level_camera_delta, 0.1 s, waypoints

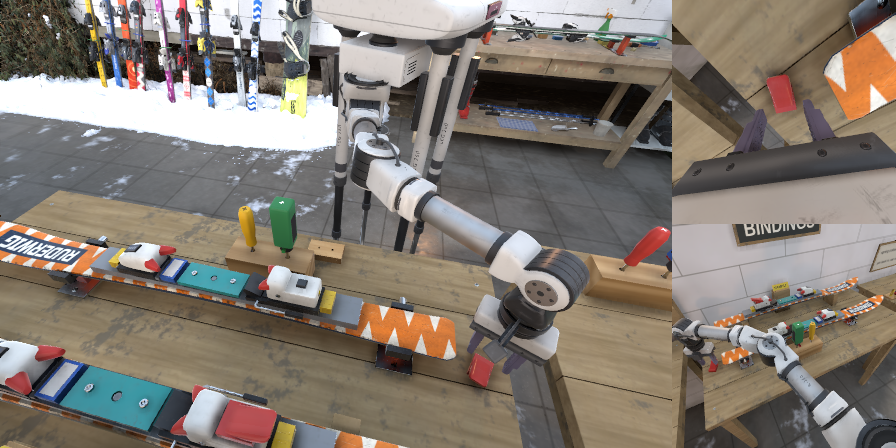R 294 545 251, 0 100 0, -81 0 58, 52. Base. Camera 604, 2 67 74, 100 -3 0

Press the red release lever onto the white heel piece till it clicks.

R500503500500500500500 B500500500
